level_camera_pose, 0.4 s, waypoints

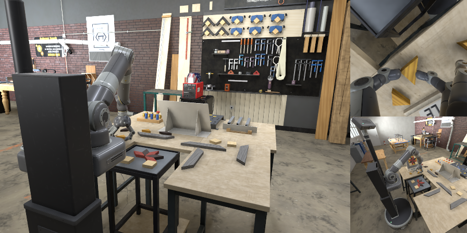R -349 521 1440, -6 100 -2, -90 -6 -43, 32, tips 0 -30 158, 30 117 164, 0 26 160, -30 118 163. Base. Camera 543, 0 24 97, 100 -1 0
R413630610494600498410494457032t500500500i500500500m500500500r500500500 B500500500

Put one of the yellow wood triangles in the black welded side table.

R413623610494600498410494457017t500502499i500495504m500497499r500497503
